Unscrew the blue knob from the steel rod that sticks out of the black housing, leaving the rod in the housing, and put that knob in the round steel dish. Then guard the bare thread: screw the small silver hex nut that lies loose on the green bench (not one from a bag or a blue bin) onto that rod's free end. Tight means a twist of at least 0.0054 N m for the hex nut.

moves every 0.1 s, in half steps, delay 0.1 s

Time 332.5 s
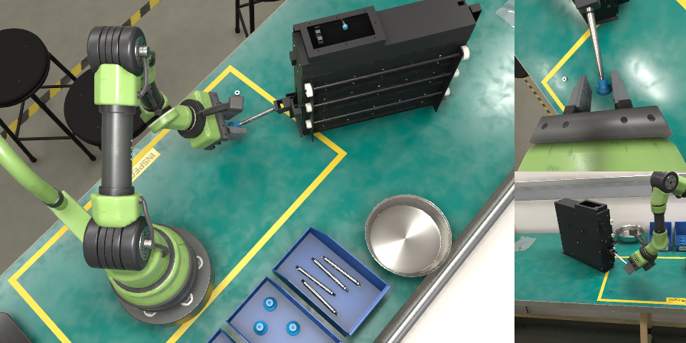C568 R472731361560576526526513404033

hold
hold
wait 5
R514530507
R524554514
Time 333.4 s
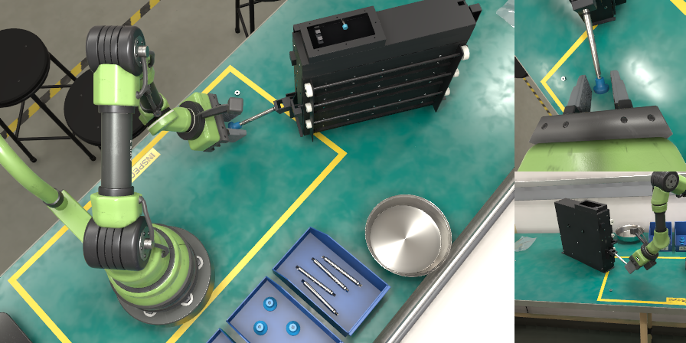C568 R472731361560576526526513404033

R520552520501500502500
R506524517
R488478508
R477446493
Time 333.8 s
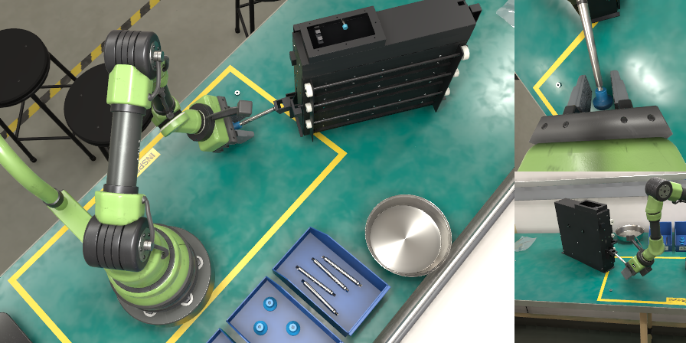C568 R474737363559576526526513404034

R482450484
R492470482
R499490487
hold
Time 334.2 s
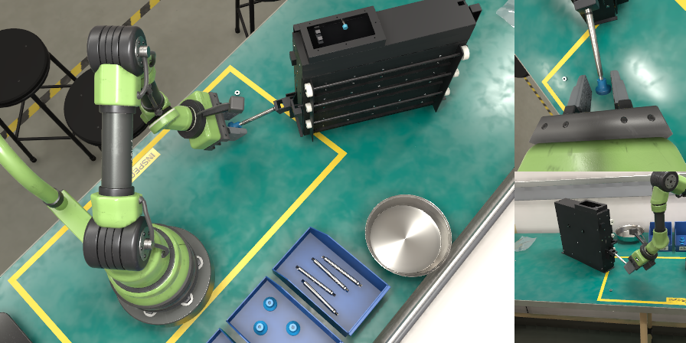C568 R472730361559576527526513404033

hold
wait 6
R502504499513494501500
R501506502524488505500
R498508501524488505500
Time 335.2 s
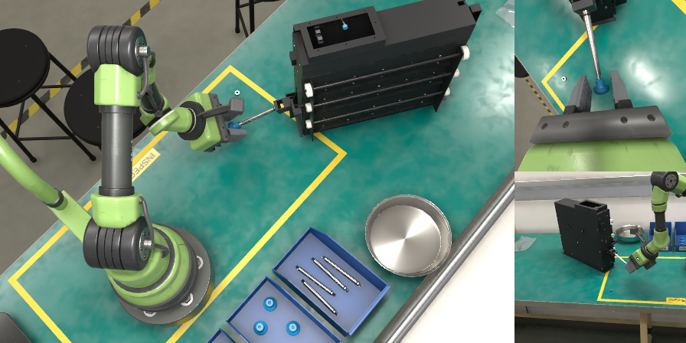C568 R472731360559575530528516405033

hold
R498502501
hold
hold
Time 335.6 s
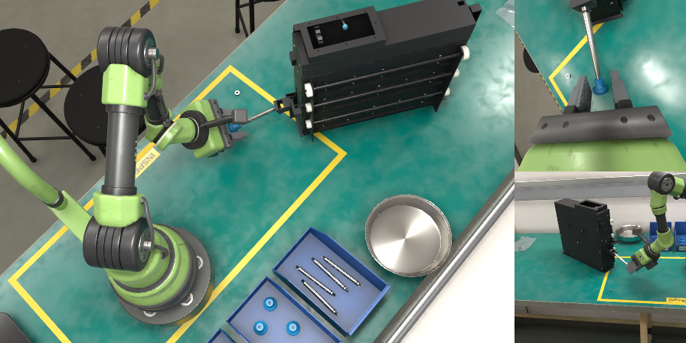C568 R472731361556573539531525408033

R500500500500500500484
hold
hold
hold
R502500499497500499500
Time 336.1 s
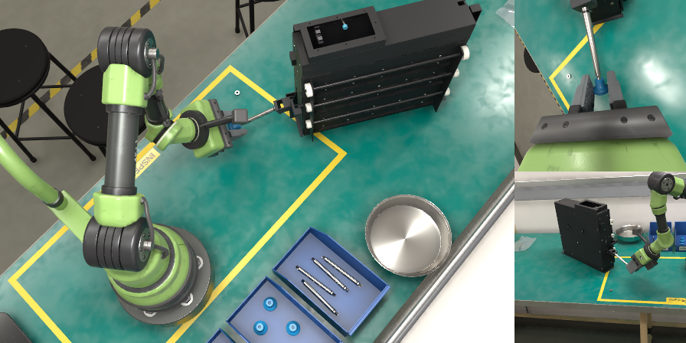C568 R472731361556573539531525408023

R504500498482508495493
R504500498465516491504
R504498498453522488500
R504498498449524488500
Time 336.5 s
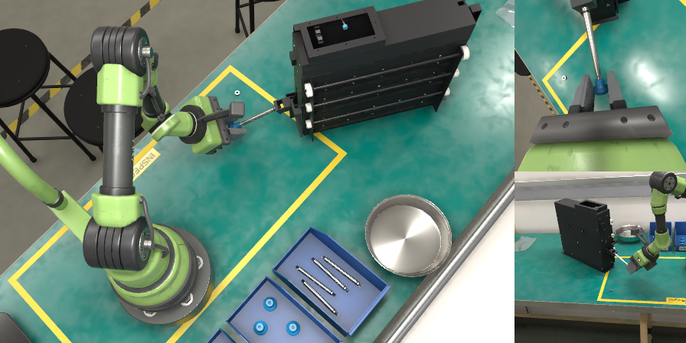C568 R472731360561576523526509404023

R504498498449524488500
R504500498446526487500
R504500498441526485500
R504498498436528485500
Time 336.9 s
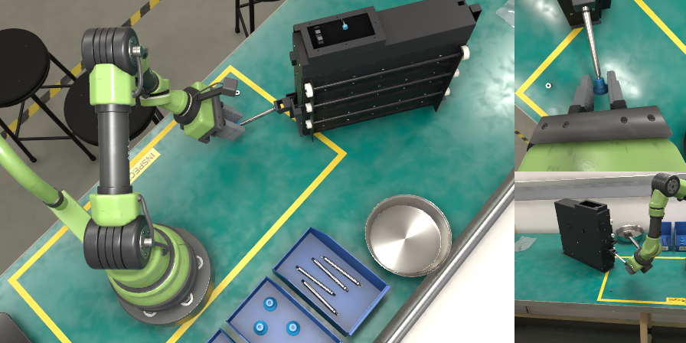C568 R472731360567573490511476403024

R504498498434528486500
R504498498434528486500
R504498498437526487500
R504498498437526487500
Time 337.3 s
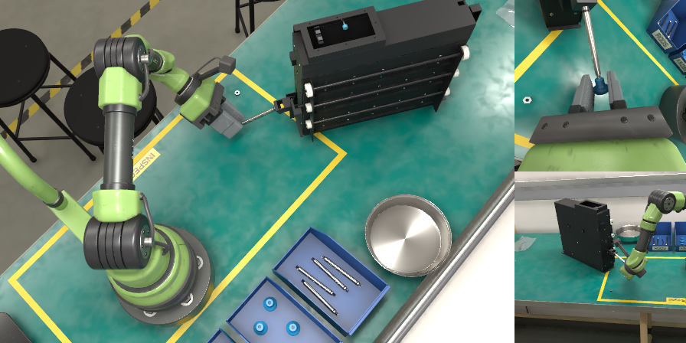C568 R472731360568557453492442419023

R501498497441524487500
R499500498461518491500
hold
hold
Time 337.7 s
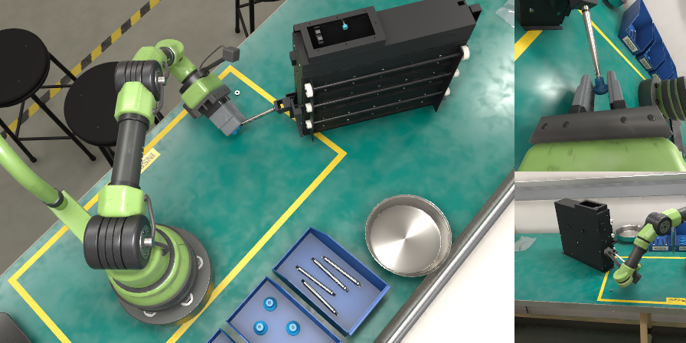C568 R472731360564538433481424438023

hold
hold
R497502499
hold
R497502499
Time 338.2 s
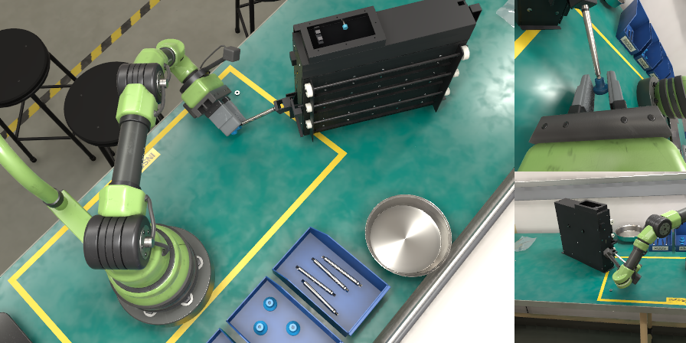C568 R472731360564538433480424438023

R497500499
hold
hold
R500500500
hold
